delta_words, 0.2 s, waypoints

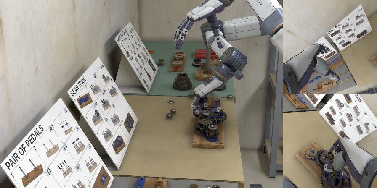R 217 633 1568, -1 100 0, -99 -1 -16, 18, tips 17 21 107, 18 64 108, 6 44 66, -10 41 60, -21 40 54. L 160 310 1304, 0 100 0, 99 0 -14, 96, tips 15 12 123, 21 -106 124, 4 -106 125, -13 -107 122, -28 -104 102. Base. Camera 727, -1 33 94, 100 2 0

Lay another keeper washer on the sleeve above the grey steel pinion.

R left 1 down 20 tipaway 0 close 4t500502499i500497499m500500500r500500500l500500500 L right 0 B500500500
